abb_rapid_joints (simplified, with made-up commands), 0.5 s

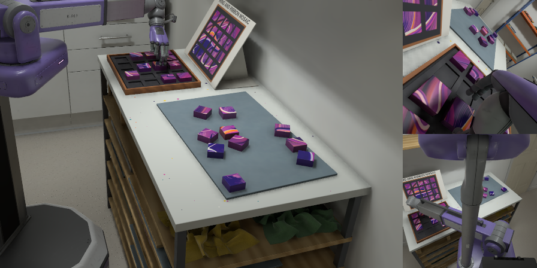R joints -63 84 185 -30 -107 116, 406 489 59, -9 -7 -99, 52 -85 1, 60, tips 15 10 122, 24 85 123, 7 85 123, -8 31 78, -18 33 70. Torso joints 695. Base. Camera 917 -1380 827, -15 85 -50, 98 20 5
MoveAbsJ [-62.6,83.5,185.2,-29.7,-107.4,116.0], v10, fine, tool0;
g_MoveTo 60.0;
Set_thumb [15.2,9.9,121.6];
Set_index [23.9,84.8,122.8];
Set_middle [6.5,85.0,122.6];
Set_ring [-8.5,31.4,78.4];
Set_little [-18.2,32.6,70.5];
Set_torso [694.9];
Set_base [0.0,0.0,0.0];

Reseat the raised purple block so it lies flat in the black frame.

MoveAbsJ [-62.7,81.7,187.2,-29.3,-106.2,116.2], v50, fine, tool0;
g_MoveTo 44.9;
Set_thumb [15.3,15.5,121.6];
Set_index [23.9,74.0,122.9];
Set_middle [6.5,75.7,122.6];
Set_ring [-8.5,31.2,77.8];
Set_little [-17.9,32.9,71.1];
Set_base [0.0,0.2,0.0];
